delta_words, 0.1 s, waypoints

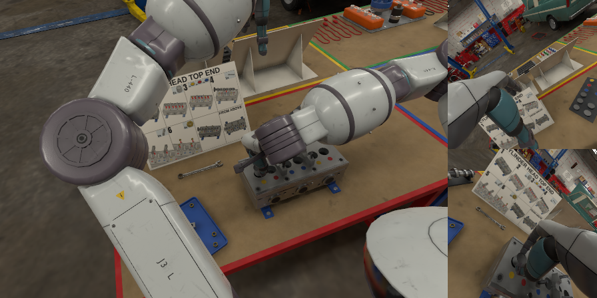R 49 610 483, 12 99 4, -32 0 95, 12, tips 21 37 152, 23 82 154, 9 56 79. L 45 314 687, 0 100 0, 32 0 -95, 119, tips 22 14 152, 30 -130 154, 6 -130 154. Base. Camera 752, -7 73 68, 100 9 0

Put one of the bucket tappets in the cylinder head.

R left 2 down 5 near 1 tipnear 1 tipleft 1 close 12t504520494i503480494m500500500 L left 1 tipaway 0 B500500500
